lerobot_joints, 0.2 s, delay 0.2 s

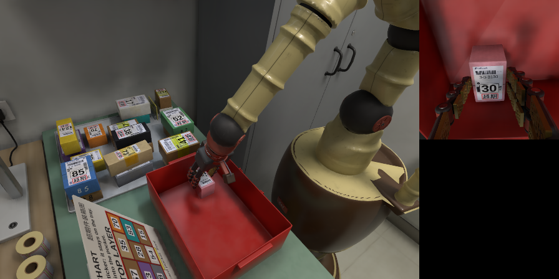R joints 1 -7 53 101 -38 33 109, 476 -101 66, 8 -34 -94, 98 22 0, 58. Torso joints 156. Base. Camera 657 395 672, -28 -71 -65, -94 33 5
{"j1.pos": 1.0, "j2.pos": -6.7, "j3.pos": 52.8, "j4.pos": 101.4, "j5.pos": -38.3, "j6.pos": 33.2, "j7.pos": 109.0, "grip.pos": 44, "t1.pos": 155.8, "forward.pos": 0.0, "left.pos": 0.0, "turn_left.pos": 0.0}

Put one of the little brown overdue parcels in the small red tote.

{"j1.pos": 1.1, "j2.pos": -6.9, "j3.pos": 51.4, "j4.pos": 102.0, "j5.pos": -36.1, "j6.pos": 34.0, "j7.pos": 106.6, "grip.pos": 43, "t1.pos": 155.8, "forward.pos": 0.1, "left.pos": -0.1, "turn_left.pos": 0.0}
